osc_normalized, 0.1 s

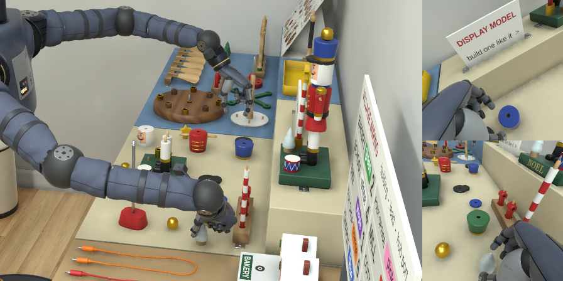R 626 -289 43, -33 28 -90, 65 76 0, 25, tips 15 19 125, 15 75 125, 6 43 75, -10 40 66, -21 39 60. L 689 225 141, -2 -24 -97, -99 11 0, 26, tips 15 -19 124, 15 -75 126, 6 -44 74, -10 -40 66, -22 -39 60. Base. Camera 668 -1728 953, -2 90 -42, 100 5 5

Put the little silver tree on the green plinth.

[-0.002, 0.004, -0.050, 0.000, 0.000, 0.000, 0.66, 0.001, 0.008, 0.000, 0.000, -0.010, 0.000, 0.000, 0.000, 0.000, 0.000, 0.000, 0.000, 0.000, 0.000, 0.000, 0.000, 0.000, 0.000, 0.000, 0.000, 0.000, 0.47, 0.000, 0.000, 0.000, 0.000, 0.000, 0.000, 0.000, 0.000, 0.000, 0.000, 0.000, 0.000, 0.000, 0.000, 0.000, 0.000, 0.000, 0.000]
